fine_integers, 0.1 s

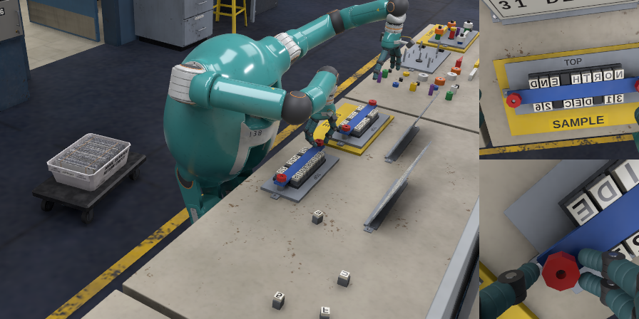R 243 190 65, 1 1 -100, -41 -91 -1, 33, tips 0 -26 146, 12 24 146, -12 24 147. L 276 517 248, 1 0 -100, 3 -100 0, 126, tips 0 75 145, 12 -74 147, -12 -74 147. Base. Camera 1148 -1241 954, -57 64 -51, 73 68 4
24296,18995,6474,-30649,6539,-127,3274,0,-2553,14552,1151,2431,14643,-1152,2431,14678,27576,51679,24804,31410,414,95,12610,0,7514,14545,1151,-7409,14653,-1152,-7409,14653,0,0,0

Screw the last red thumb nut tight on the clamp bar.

24305,18987,6565,-31206,2816,-125,2447,0,-2103,14552,1152,1981,14643,-1151,1930,14678,27599,51675,24787,31411,414,92,12610,0,7515,14544,1152,-7409,14653,-1151,-7409,14653,-24,-4,-1
